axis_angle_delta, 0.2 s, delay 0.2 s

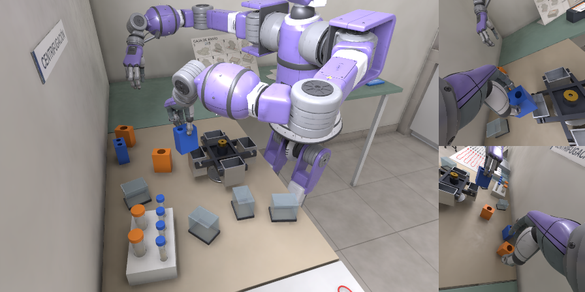R 410 -432 250, 0 0 -100, 64 77 0, 51, tips 15 14 124, 24 80 125, 7 80 126, -10 40 66. L 413 -57 225, -5 0 -100, -2 100 0, 35, tips 15 -21 124, 24 -71 125, 7 -71 125, -10 -42 56. Base. Camera 733 610 657, -46 -68 -56, -83 56 0

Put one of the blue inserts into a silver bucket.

right position: 0.0 0.0 0.0; gripper: 5.1; thumb: 0.0 -0.1 -0.1; index: 0.0 0.0 0.0; middle: 0.0 0.0 0.0; ring: 0.0 0.0 0.0
left position: -9.0 -4.2 0.0; rotation: 0.02 0.34 -0.94 11.0; gripper: 2.0; thumb: 0.2 -1.9 -0.5; index: -0.1 1.0 -0.2; middle: 0.0 1.0 -0.3; ring: 0.0 0.0 0.1
base: 0.0 0.0 0.0
